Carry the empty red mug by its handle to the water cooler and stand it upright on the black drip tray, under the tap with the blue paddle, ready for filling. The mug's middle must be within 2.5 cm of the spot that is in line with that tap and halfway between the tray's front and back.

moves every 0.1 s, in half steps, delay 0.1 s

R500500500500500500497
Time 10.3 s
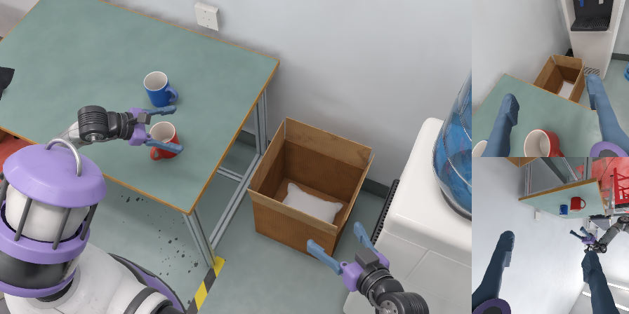C559 R526748343457539581410481461100e512782254 L436763424581553524519515403100e328782405

R498502502500498498500 L498496502
R494504506500496496494 L492490504
R486510514500494490500 L484480508
R478516520500490484497 L476466512
R472520530502486478500 L466452517
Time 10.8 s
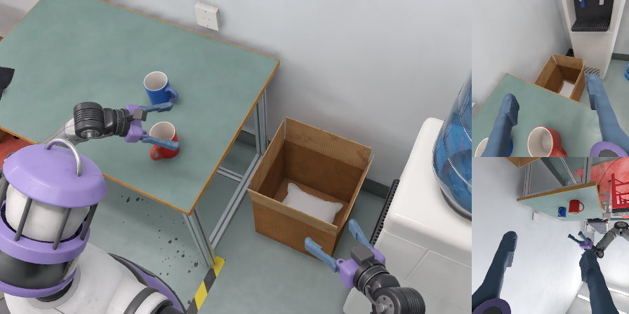C559 R523750346456541580410486458091e513782254 L434759425581553524519515403100e326780406

R465524539502482474497 L458442523
R459528543502480470500 L456438525
R457532547502478470496 L458442523
R455532549502478470500 L464450519
R455532551501480468497 L472460516
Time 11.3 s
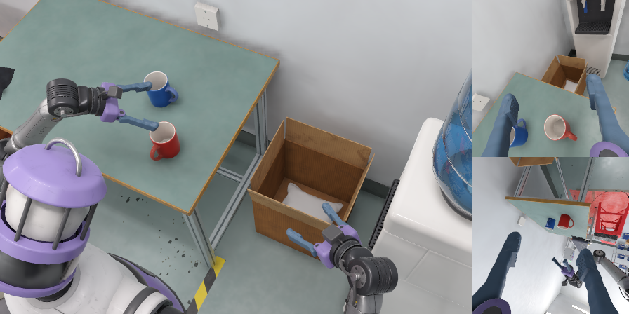C559 R513758357454552572419509442084e516780258 L422744431581553524519515403100e321771411

R453532551501480468500 L480470510
R449532553501478468497 L486480506
R445532555501478468500e519494556 L492490504
R443530555502480470497e513500566 L498496502
R439530555502480470500e507504572
